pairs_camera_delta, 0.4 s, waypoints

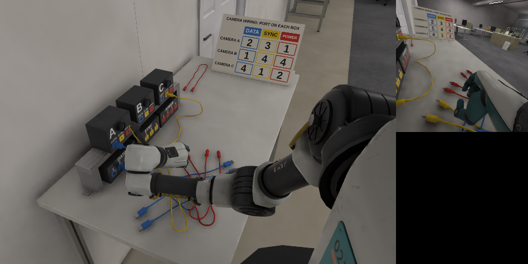R -81 90 974, -8 39 92, 90 -37 24, 11, tips 18 29 107, 17 65 108, 6 44 74, -10 40 66, -22 39 60. Base. Camera 722, 1 -79 -62

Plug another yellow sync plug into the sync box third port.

position x=-18 y=-1 z=+3 rotation rx=-0.6 ry=-0.5 rz=+10.6 grip=+1 thumb thumb_x=+0 thumb_y=+0 thumb_z=+0 index index_x=+0 index_y=+0 index_z=+0 middle middle_x=+0 middle_y=+0 middle_z=+1 ring ring_x=+0 ring_y=+0 ring_z=+0 little little_x=+0 little_y=+0 little_z=+0 | base forward=+0 left=+0 turn_left=+0.0
